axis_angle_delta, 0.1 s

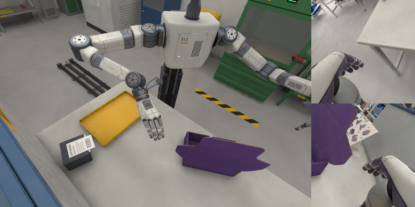R 528 -242 1086, 32 13 -94, 89 31 34, 96, tips 15 -10 124, 21 100 125, 4 103 125, -13 103 122, -28 99 105. L 622 508 1034, 0 -1 -100, -100 -8 0, 94, tips 15 7 124, 21 -100 125, 4 -103 126, -13 -103 122, -27 -98 106. Base. Camera 889 -336 1663, -65 15 -74, 14 99 8

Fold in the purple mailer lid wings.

right position: 0.8 0.8 0.2; rotation: 0.79 0.21 -0.57 7.2; gripper: 7.2; thumb: 0.0 1.4 0.0; index: 0.0 -1.3 0.0; middle: 0.0 -1.2 0.0; ring: 0.0 -1.1 0.0; little: 0.0 -0.7 0.3
left position: 1.2 -3.2 0.7; rotation: -0.99 0.04 -0.16 5.2; gripper: 7.0; thumb: 0.0 -1.4 0.1; index: 0.0 1.3 0.0; middle: 0.0 1.1 0.0; ring: 0.0 1.1 0.0; little: 0.0 1.1 0.3
base: 0.0 0.0 0.0
